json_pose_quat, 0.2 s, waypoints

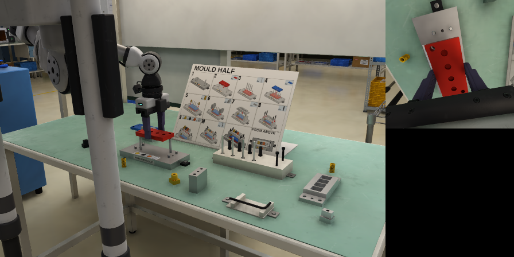R 580 18 86, 1 0 -100, 98 -18 1, 56. Base. Camera -385 -573 452, 86 41 -30, 42 -91 -2
{"arm": {"position": [0.580, 0.018, 0.086], "rotation": [0.005, 0.768, 0.640, 0.003], "gripper": 0.056}, "base": [0.000, 0.000, 0.000]}

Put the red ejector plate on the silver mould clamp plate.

{"arm": {"position": [0.580, 0.018, 0.061], "rotation": [0.006, 0.768, 0.640, -0.002], "gripper": 0.044}}
